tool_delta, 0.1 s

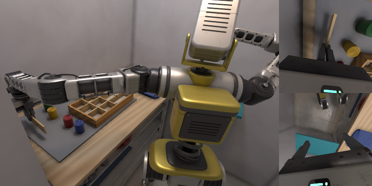R 412 280 752, 0 100 0, -100 0 10, 110. L -497 507 555, -1 100 0, 56 0 83, 5. Base. Camera 582, 4 51 86, 100 -7 0

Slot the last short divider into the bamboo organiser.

R500500500 L495520455500499500495
